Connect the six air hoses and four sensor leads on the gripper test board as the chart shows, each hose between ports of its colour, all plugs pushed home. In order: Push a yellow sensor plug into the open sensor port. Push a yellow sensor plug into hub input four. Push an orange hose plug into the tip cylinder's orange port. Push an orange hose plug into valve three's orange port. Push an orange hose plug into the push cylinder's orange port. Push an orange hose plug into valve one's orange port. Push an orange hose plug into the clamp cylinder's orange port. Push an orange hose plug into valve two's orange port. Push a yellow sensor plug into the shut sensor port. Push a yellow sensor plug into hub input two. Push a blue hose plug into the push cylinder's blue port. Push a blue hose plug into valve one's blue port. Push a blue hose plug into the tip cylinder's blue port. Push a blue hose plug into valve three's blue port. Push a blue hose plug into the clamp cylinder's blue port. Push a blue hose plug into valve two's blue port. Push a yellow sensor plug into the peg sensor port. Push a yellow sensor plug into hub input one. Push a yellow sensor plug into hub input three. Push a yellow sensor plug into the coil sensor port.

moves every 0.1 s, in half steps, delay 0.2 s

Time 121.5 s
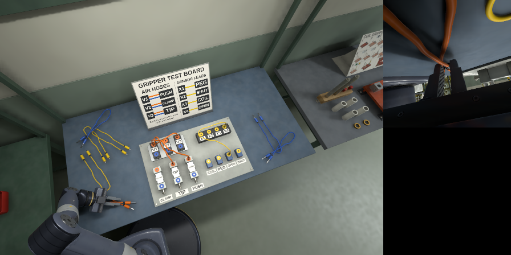C566 R418765259576565493509500600017e409658234

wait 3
R502500500500500502500
hold
hold
R496494501
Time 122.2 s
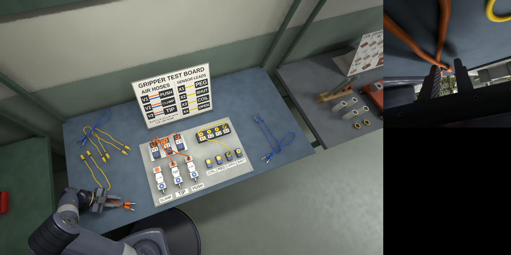C566 R418765259575565493509500600025e410657234

R488486502502500500500
R478474503502498500500
R474468502
R478472501
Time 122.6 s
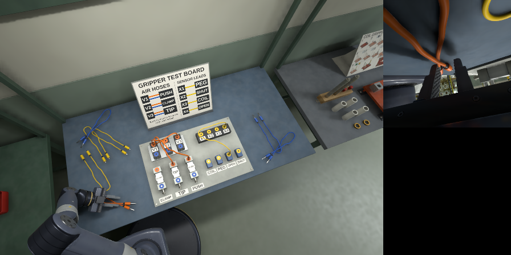C566 R417764259575565493509500600025e410657233

R486480500
R494490501
hold
hold
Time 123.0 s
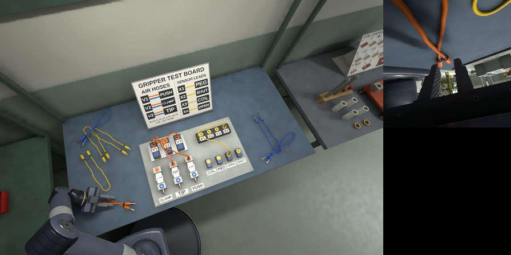C566 R412758259575565494508499600025e410656231

hold
R514498496500498500500
R525496492500496500500
R535496489500494498500
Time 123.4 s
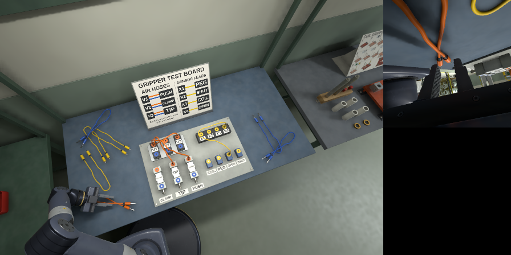C566 R411758259576565494508499600025e410656231

R539496488498492498500
R531496492
R522496495500496500500
R512498496
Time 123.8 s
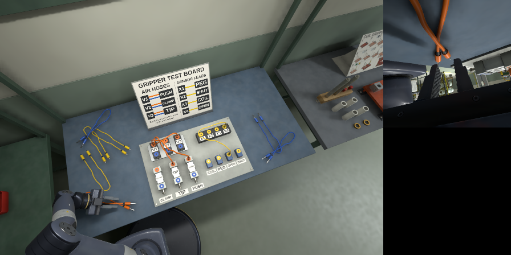C566 R419758257576565497503500600025e413653229

hold
hold
hold
R498504500500500500487
R494512501
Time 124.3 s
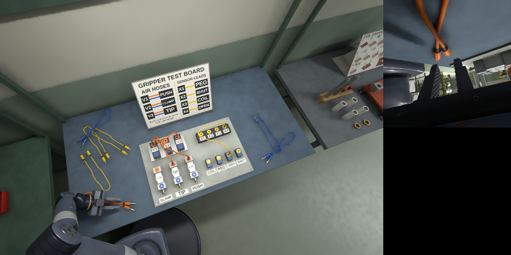C566 R420757257576564498502500600025e414652228

R492518501500500502500
R492520499
R492522499500500502500
R492524501
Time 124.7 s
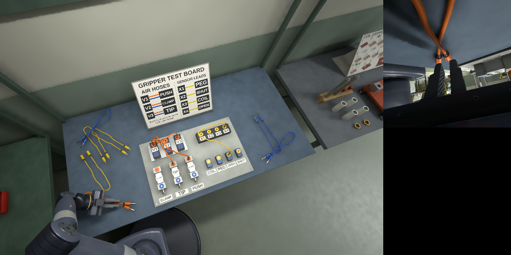C566 R419760257576565498502500600012e413653229

R496520501
R500516500
R502512500
R502508500500500502503
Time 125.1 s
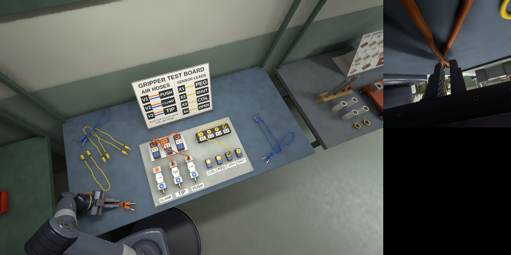C566 R417765257576565498502500600012e409656231

R512504500
R524500499500500500505
R528498498
R526498498500500500517
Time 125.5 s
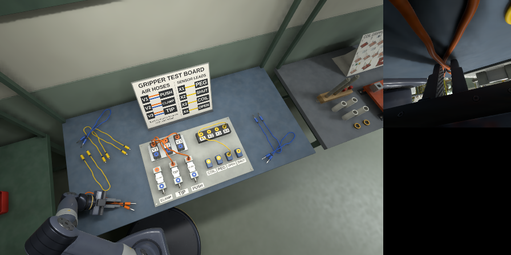C566 R419767257575566498502500600017e409657232

R516500500
R508500499
hold
hold
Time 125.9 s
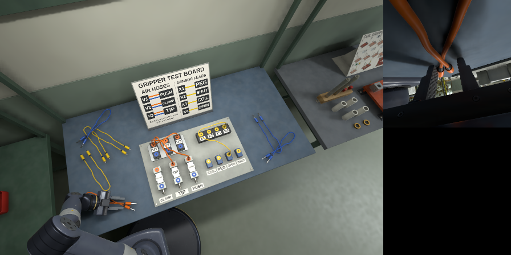C566 R423767257576566498502500600034e411656232

R502498500500500500487
hold
hold
hold
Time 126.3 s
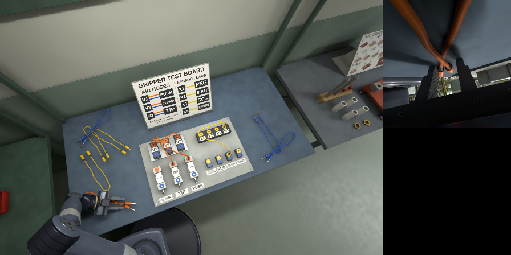C566 R423767257576565498502500600026e411656232

hold
R512500500
R524500499
R528500498
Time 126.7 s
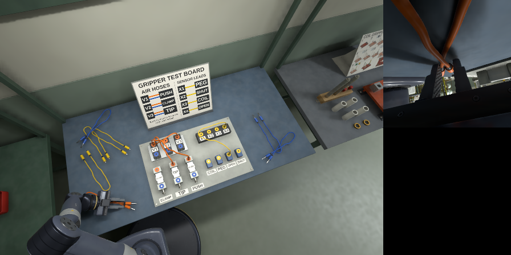C566 R423767257576565498502500600021e411656232

R526498498
R518498499
hold
hold
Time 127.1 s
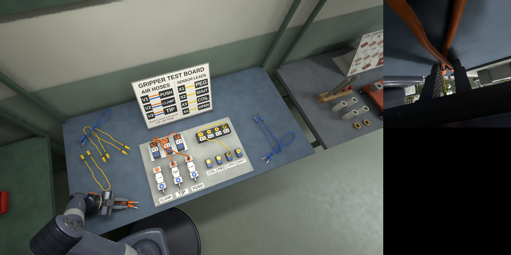C566 R428766257576565498502500600021e413654232

R502500500500500500479
hold
hold
hold
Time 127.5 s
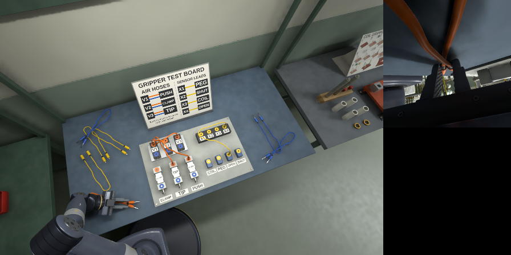C566 R429766257576565498502500600015e414654232

R502502500
hold
hold
hold
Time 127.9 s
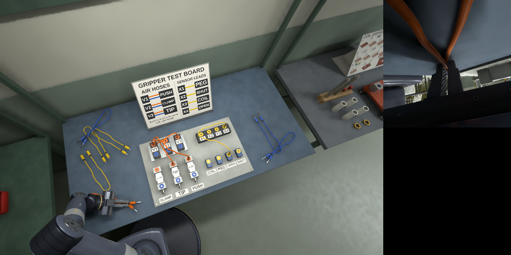C566 R428766257576565498502500600005e414654232

R502500500
hold
hold
hold
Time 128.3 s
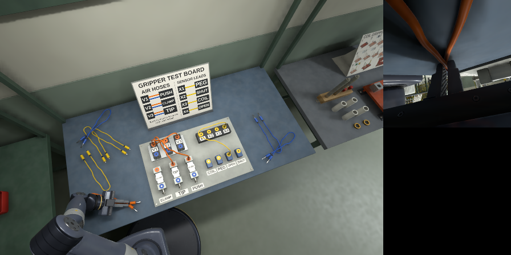C566 R429766257576565498502500600005e414654232

R502500500
hold
hold
hold
R502500500500500500519
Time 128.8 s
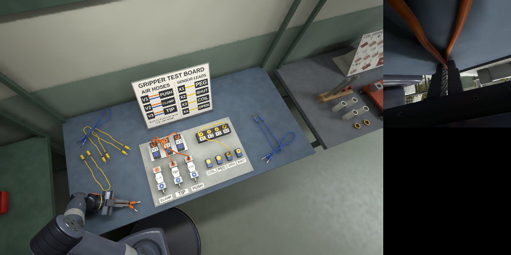C566 R429766257576565498502500600005e414654232

hold
hold
hold
hold
